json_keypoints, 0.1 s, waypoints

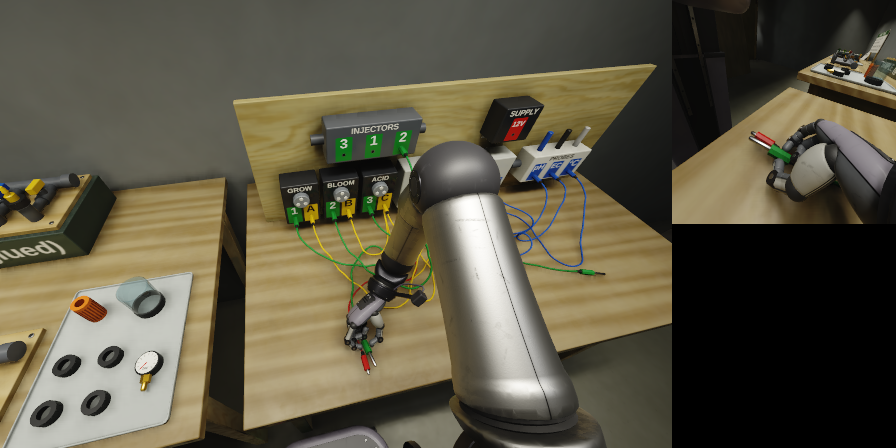R 298 -121 2, -61 -3 -79, -5 100 0, 4, tips 15 29 90, 15 55 92, 5 36 62, -9 34 56. Base. Head -12 48. Camera 128 -17 603, 66 -14 -74, -21 -98 0
{"arm": {"points": [371.4, -117.6, 97.5, 298.9, -133.1, 2.4, 297.7, -109.2, 2.4], "thumb": [14.8, 29.2, 90.4], "index": [14.6, 55.5, 91.5], "middle": [5.0, 36.1, 61.8], "ring": [-8.8, 34.0, 55.6]}, "base": [0.0, 0.0, 0.000], "head": [-0.209, 0.836]}

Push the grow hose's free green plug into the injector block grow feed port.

{"arm": {"points": [371.1, -119.0, 95.4, 298.2, -134.0, 0.6, 297.1, -111.3, 0.6], "thumb": [14.8, 31.0, 90.4], "index": [14.4, 56.0, 91.7], "middle": [5.0, 36.4, 61.3], "ring": [-8.6, 33.6, 54.0]}, "base": [0.0, -0.2, 0.000], "head": [-0.197, 0.833]}
